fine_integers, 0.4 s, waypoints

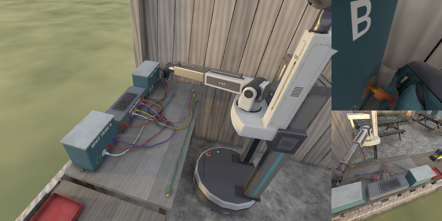R 771 -494 38, 37 14 -92, -2 -99 -16, 0, tips 19 36 104, 20 60 104, 7 32 69, -8 29 63, -17 31 56. Base. Camera 410 1046 902, 15 -77 -62, -98 -21 2
77148,-49414,3771,-29350,757,-5593,0,1860,3554,10369,2004,6013,10449,716,3181,6895,-811,2862,6336,-1717,3130,5582,0,0,0

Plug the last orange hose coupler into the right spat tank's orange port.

78060,-49566,3746,-29348,733,-5605,0,1954,5055,9466,2201,4417,9300,716,3281,6995,-860,2873,6269,-1626,3136,5649,3,-1,1
